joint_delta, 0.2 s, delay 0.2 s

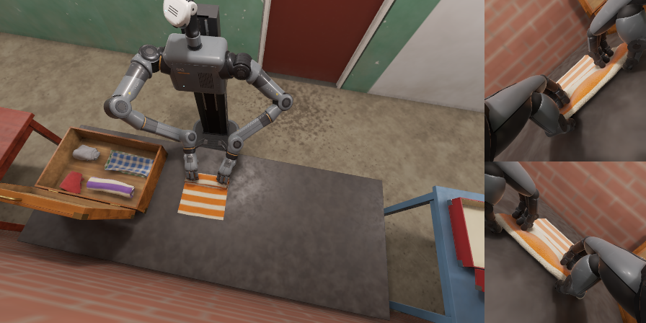R joints 85 37 -125 113 3 -67 134, 514 8 784, 30 5 -95, 94 14 30, 32, tips 16 22 124, 26 71 125, 6 72 125, -15 72 121. L joints 8 58 -49 118 -7 -39 65, 519 159 784, 29 -9 -95, -91 28 -30, 33, tips 16 -22 123, 26 -71 125, 6 -71 125, -15 -71 121. Torso joints 619. Base. Camera 928 271 1999, -39 -1 -92, -8 100 3

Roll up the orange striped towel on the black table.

R493493501480495502502486t500506500i499491499m500491500r500494500 L508485497484498498499489t500496500i500507500m500508500r500508500
